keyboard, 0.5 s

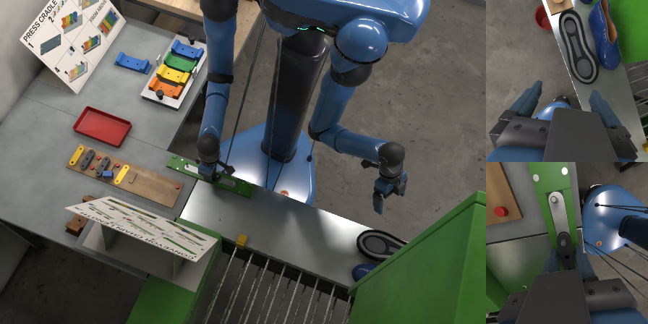R -66 1558 699, 0 100 0, 36 0 93, 34. L 531 1395 538, 23 93 -29, -79 0 -61, 94. Base. Camera 1589, 3 90 43, 100 -4 0

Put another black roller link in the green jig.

R> a38 r47 w3 k2 e9 x5
